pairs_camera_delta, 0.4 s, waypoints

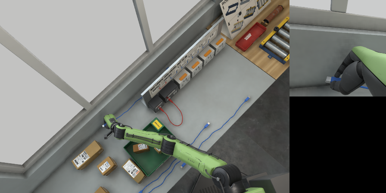R -247 176 1608, -33 35 88, -33 -91 25, 4, tips 17 33 124, 16 59 125, 6 45 63, -10 43 55. Base. Camera 1621, -15 -33 -93

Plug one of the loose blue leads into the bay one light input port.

position x=-15 y=-33 z=-93 rotation rx=-0.2 ry=+0.0 rz=-0.1 grip=-4 thumb thumb_x=-1 thumb_y=+10 thumb_z=-3 index index_x=+2 index_y=-9 index_z=-3 middle middle_x=+0 middle_y=+0 middle_z=+0 ring ring_x=+0 ring_y=+0 ring_z=+0 | base forward=+0 left=+0 turn_left=+0.0
